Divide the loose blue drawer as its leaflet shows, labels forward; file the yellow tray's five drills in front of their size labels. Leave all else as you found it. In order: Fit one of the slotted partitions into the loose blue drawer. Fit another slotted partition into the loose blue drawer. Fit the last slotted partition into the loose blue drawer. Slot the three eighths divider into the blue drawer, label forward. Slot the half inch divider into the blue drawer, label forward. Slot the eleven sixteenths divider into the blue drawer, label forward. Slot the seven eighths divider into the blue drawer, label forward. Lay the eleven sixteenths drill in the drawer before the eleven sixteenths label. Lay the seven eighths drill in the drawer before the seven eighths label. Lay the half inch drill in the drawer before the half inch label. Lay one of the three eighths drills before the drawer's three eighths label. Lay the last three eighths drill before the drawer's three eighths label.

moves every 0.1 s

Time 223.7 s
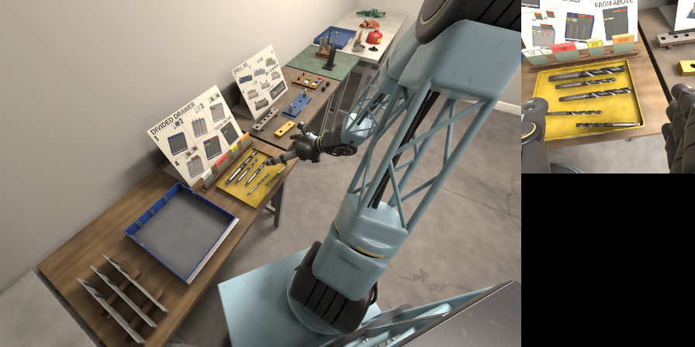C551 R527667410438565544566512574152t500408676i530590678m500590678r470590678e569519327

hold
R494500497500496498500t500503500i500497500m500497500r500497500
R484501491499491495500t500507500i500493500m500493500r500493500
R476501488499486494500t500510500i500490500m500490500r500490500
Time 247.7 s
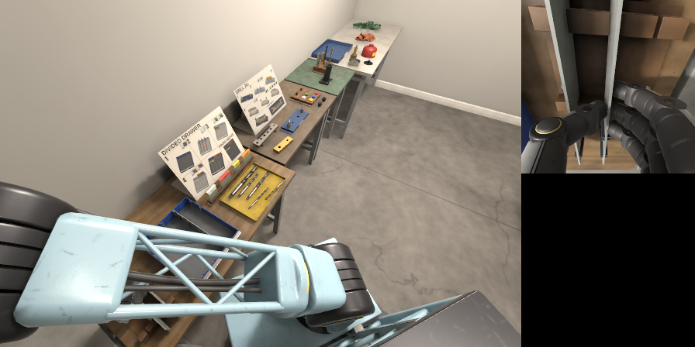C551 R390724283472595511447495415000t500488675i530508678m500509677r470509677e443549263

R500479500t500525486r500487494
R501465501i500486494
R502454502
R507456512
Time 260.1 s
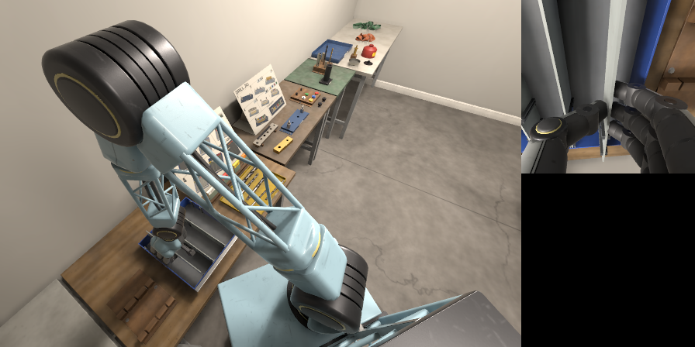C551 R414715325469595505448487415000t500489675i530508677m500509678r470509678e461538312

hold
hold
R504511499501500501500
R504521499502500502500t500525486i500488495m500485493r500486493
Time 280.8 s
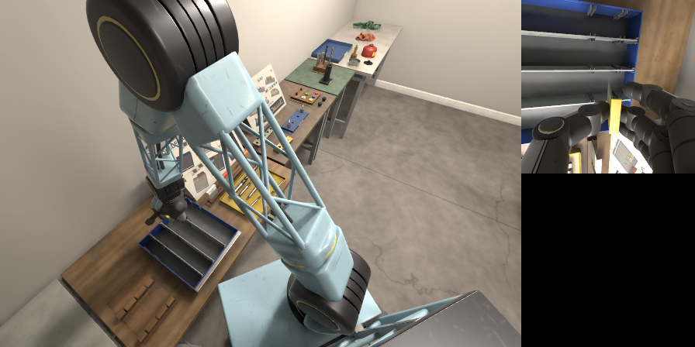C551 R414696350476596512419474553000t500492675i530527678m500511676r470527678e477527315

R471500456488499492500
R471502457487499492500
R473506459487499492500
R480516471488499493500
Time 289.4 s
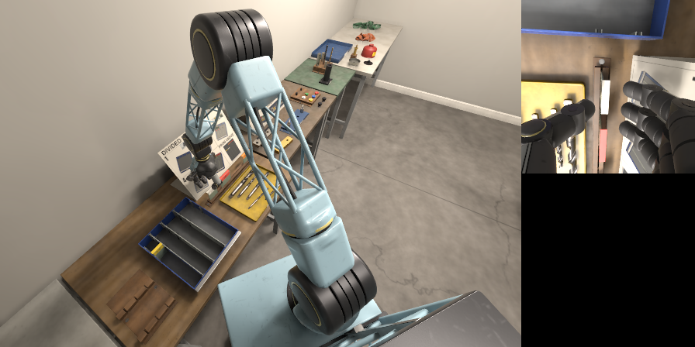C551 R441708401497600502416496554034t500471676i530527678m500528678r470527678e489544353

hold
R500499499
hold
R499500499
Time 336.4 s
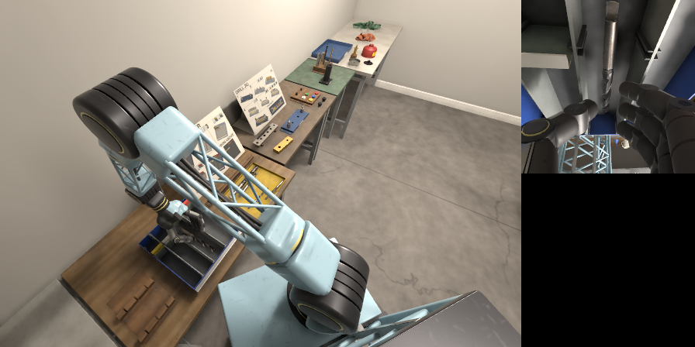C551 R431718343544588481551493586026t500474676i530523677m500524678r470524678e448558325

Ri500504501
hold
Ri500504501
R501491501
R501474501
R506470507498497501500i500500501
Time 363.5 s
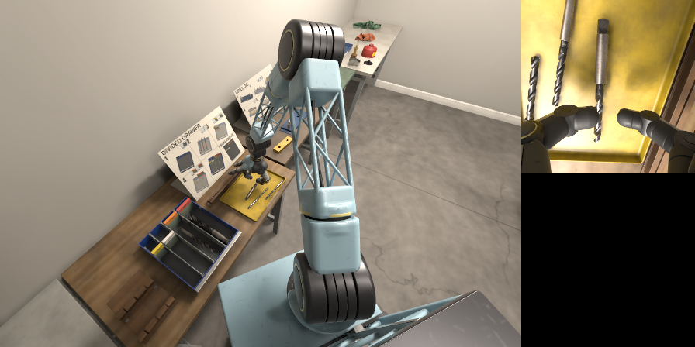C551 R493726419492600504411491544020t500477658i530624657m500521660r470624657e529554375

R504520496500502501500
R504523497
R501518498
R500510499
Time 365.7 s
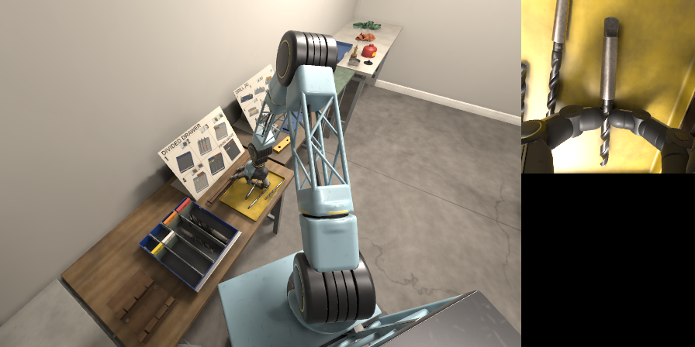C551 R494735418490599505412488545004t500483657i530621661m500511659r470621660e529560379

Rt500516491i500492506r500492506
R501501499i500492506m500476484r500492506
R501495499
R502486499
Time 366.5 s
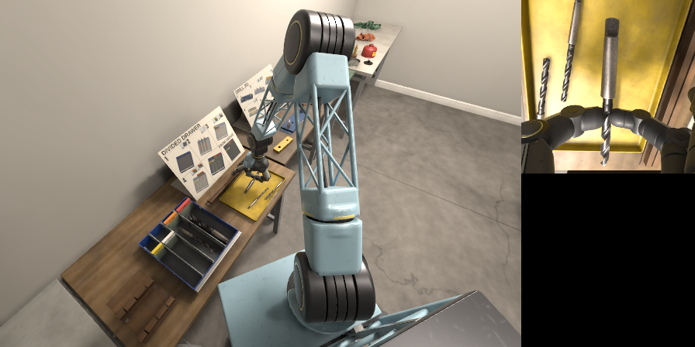C551 R494720418491599505412489545004t500484657i530607670m500511660r470608670e532547370

R490456487500505498500i500493504r500492505
R485468479501510497500
R480482472502514497500e470479472
R478491470502517496500i500498501e466485476
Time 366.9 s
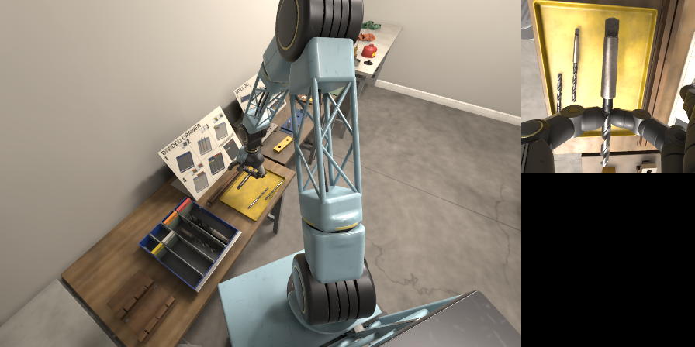C551 R488703409495600508418491557004t500484657i530599675m500511660r470599675e525534356

R478497469502517496500e463490478
R476499467502516496500e463492478
R476499466503516496500e464494479
R476499466503516496500e466495479
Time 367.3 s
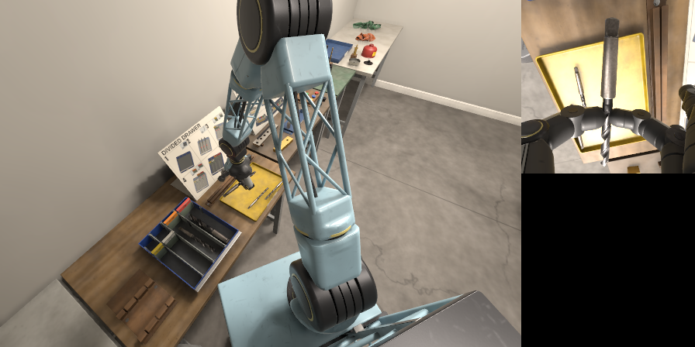C551 R478702395503599512435493576004t500484657i530598675m500511660r470598675e509530346

R476500466502516496500e468497480
R476500466502517496500e472499482
R476500466502517496500e476500484
R476500466503517496500e474501482
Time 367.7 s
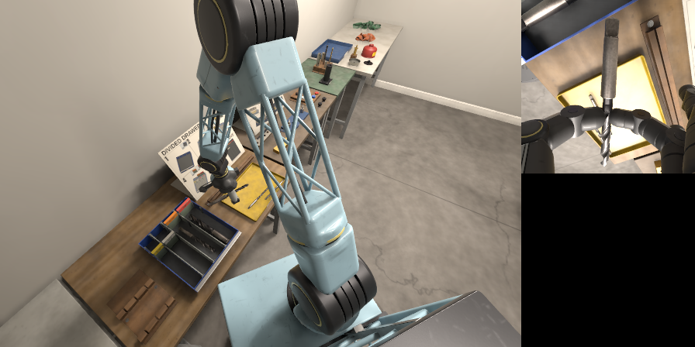C551 R468702380512598514456493589004t500484657i530598675m500511660r470598675e496530338

R476500466503516496500e471501479
R474500465502517496500e469502478
R473500463502518496500e469504477
R473500462503518496500e471505477
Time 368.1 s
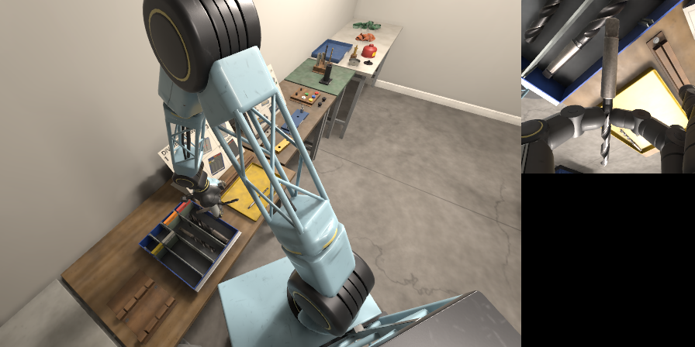C551 R457702365521597513480491598004t500484657i530598675m500511660r470598675e482531328

R473500462503518496500
R473500462503519496500
R474500462502519496500
R473500462502518496500
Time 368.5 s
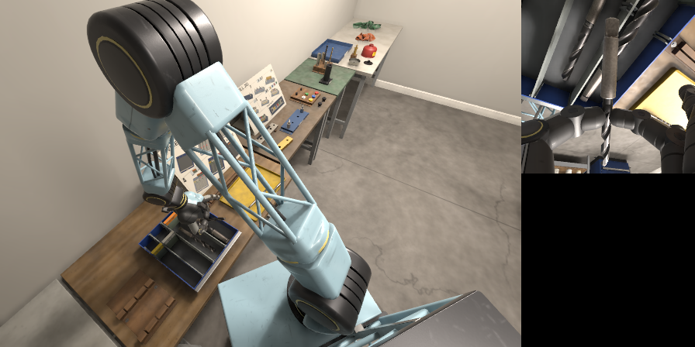C551 R447703350530595511504487599004t500484657i530598675m500511660r470598675e470533319

R473500463502518496500
R473500463503518496500
R474500463503518496500
R476500466502517497500
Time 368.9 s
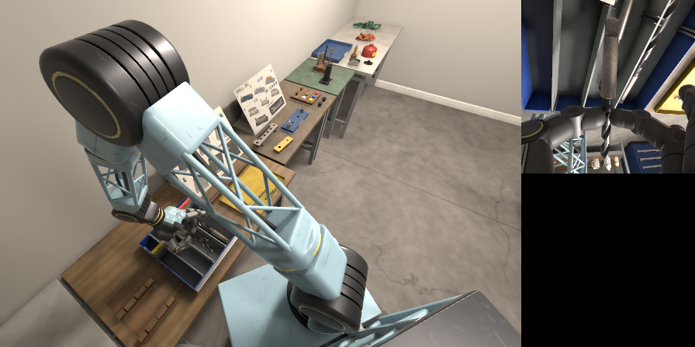C551 R434703331539592505534480592004t500484657i530598675m500511660r470598675e460538311

R480500472501514497500
R488500483501509498500
R495499493
R500499499
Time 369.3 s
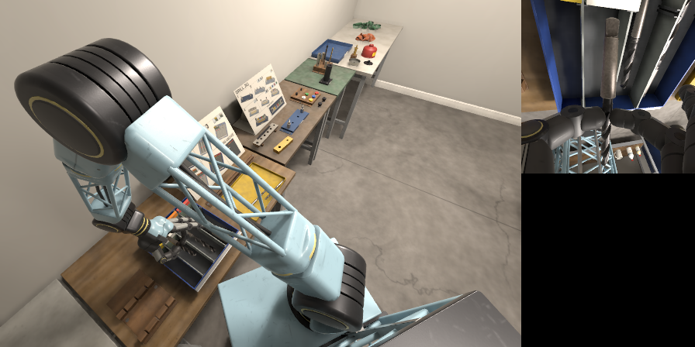C551 R428703323542591501546477586004t500484657i530598675m500511660r470598675e456541307

hold
R500500501
R499510504498499496500
R499523508496498491500e476531518
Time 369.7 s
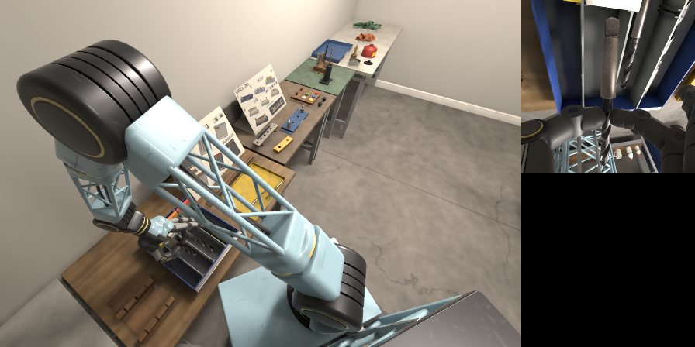C551 R428704324544590500545478586004t500484657i530598675m500511660r470598675e453543309

R498533508495498487500e468544520
R498534505496498486500e466549515
R500528501497498490500
R500520500498499495500
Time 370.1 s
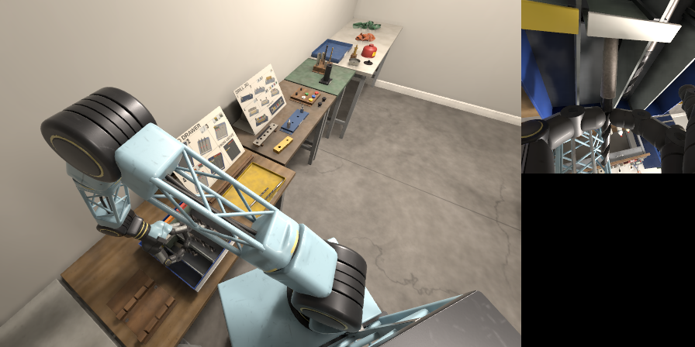C551 R428718326560580497538475589004t500484657i530598675m500511660r470598675e441561315

R501510500
hold
hold
R500499500
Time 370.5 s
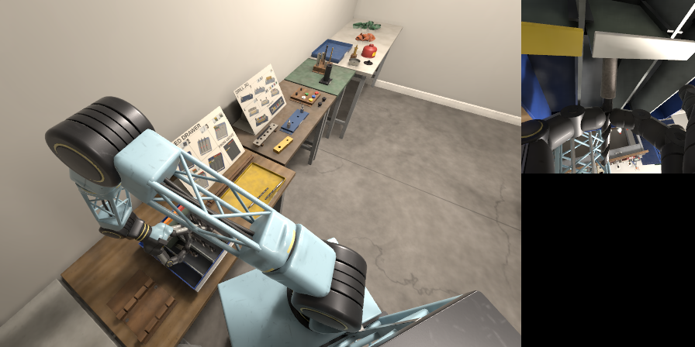C551 R428721326561579496538476589004t500484657i530598675m500511660r470598675e439565316

R500500500t500513492i500499500m500477485
Rt500506497m500489494
Rt500499500i500501500m500499500
Ri500501500m500501500
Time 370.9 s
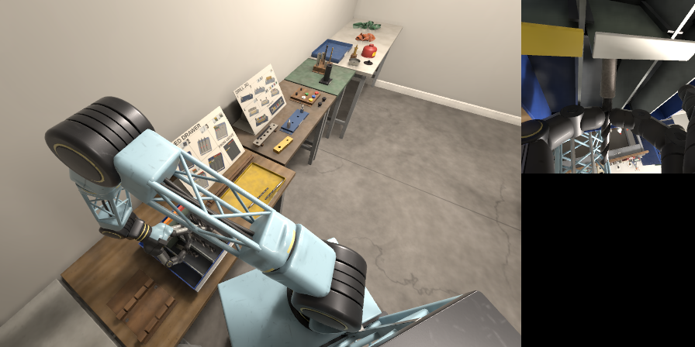C551 R428721326561579496538476589005t500483658i530598675m500511660r470598675e439565316

hold
Rt500499499m500501499
Rt500497500i500511494m500505500r500511494
Rt500493500i500518488m500508500r500518488
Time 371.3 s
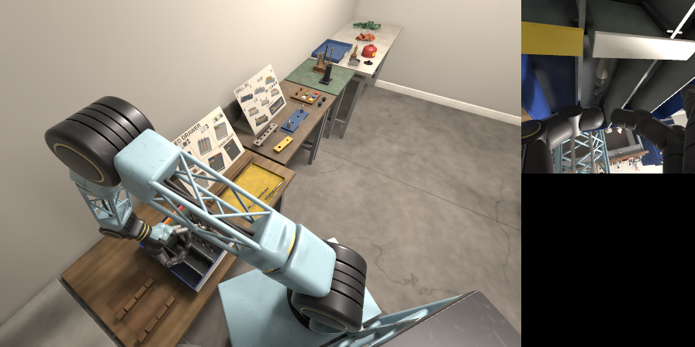C551 R428721326561579496538476589009t500482657i530604673m500514660r470604673e439564316

Rt500493500i500518488m500509500r500518488
Rt500495500i500514489r500514490
Ri500510492r500510492
Ri500507494r500506495
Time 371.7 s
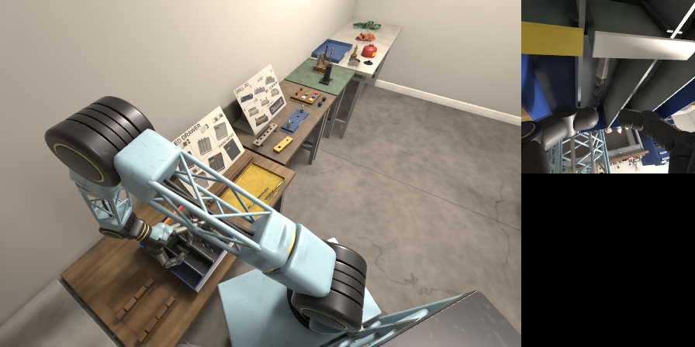C551 R428721326561579496538476589022t500476657i530621660m500522660r470620661e439564316

Rr500505496
Rt500500501
hold
Ri500501499
hold
Rt500499500m500501500
R500488500t500498500m500502500
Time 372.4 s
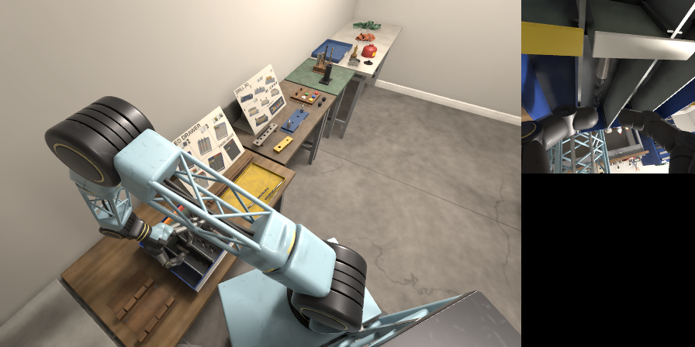C551 R428720326561579496538476589023t500476658i530624657m500522660r470623659e439564316

R501471501
R510467507499496502500t500499500
R521475515496491504500
R530487522494488505500
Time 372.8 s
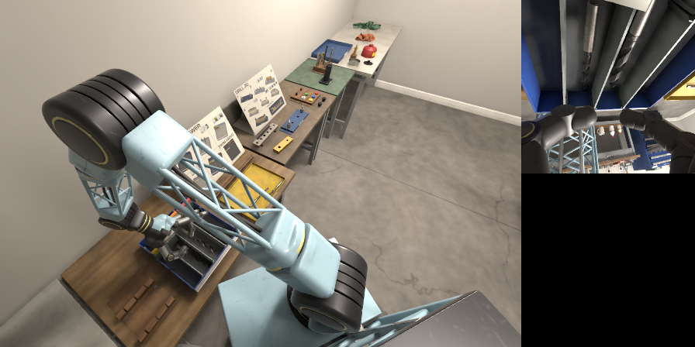C551 R434708330558582498530480593026t500474658i530625657m500524660r470623659e447553315

R536496526493486506500
R539500527492485506500
R539501528492484506500e529484523
R539501528492484506500
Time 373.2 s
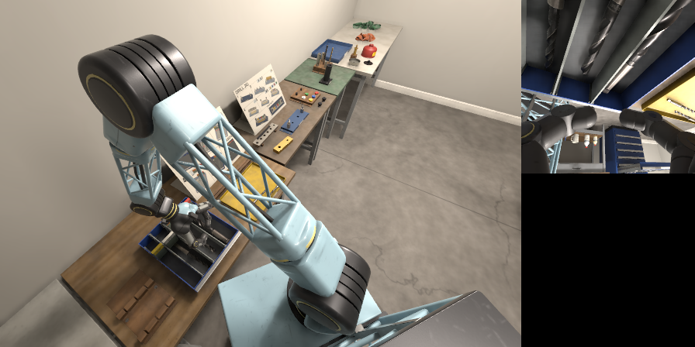C551 R451709342550587501508494599026t500474658i530625657m500524660r470623659e459545324

R539501528492484507500
R539501528493485507500
R539501529493485507500
R539501529492484506500
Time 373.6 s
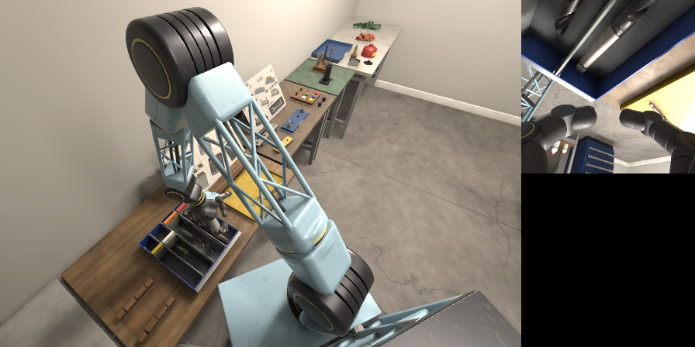C551 R467709355540592501484506599026t500474658i530625657m500524660r470623659e473539333

R539501528492484506500
R539501528493485507500
R539501528493485507500e533493517
R539501528493485507500e526495512
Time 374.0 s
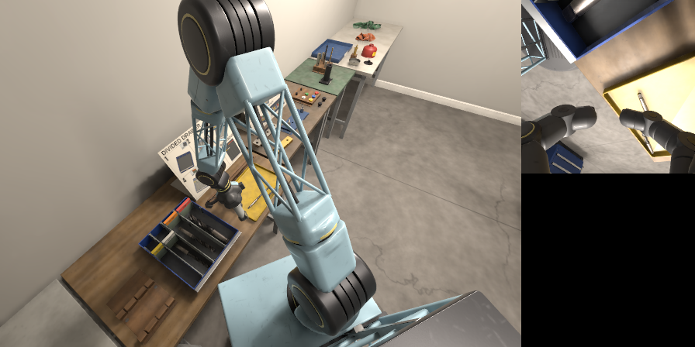C551 R484710367531595499460514591026t500474658i530625657m500524660r470623659e489536342

R538502527492485506500e524497512
R536501527493485506500e525499514
R535502526493486506500e527500516
R533504524493486506500e527503519
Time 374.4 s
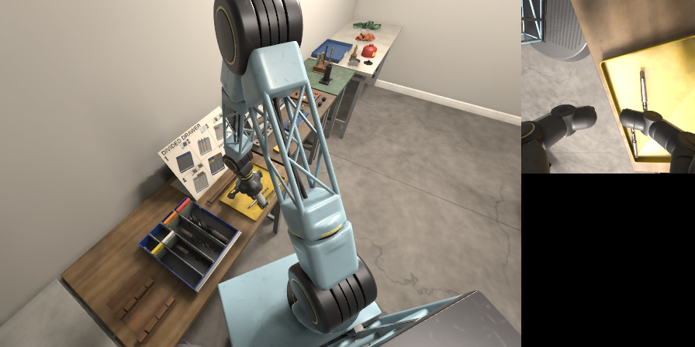C551 R498711377524597495442519579026t500474658i530625657m500524660r470623659e501535349

R529510521493485507500e527508522
R523516517493485506500e525513526
R515522511494487505500e521518528
R508520506496491504500e515516522
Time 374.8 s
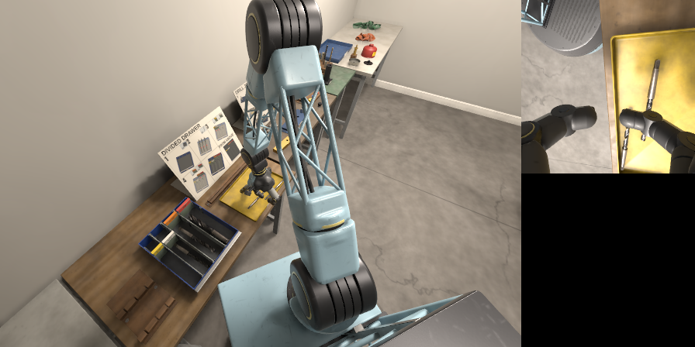C551 R508719385516598488424520561026t500474658i530625657m500524660r470623659e512541360

R503510502498496502500e507508510
hold
R499499499
hold
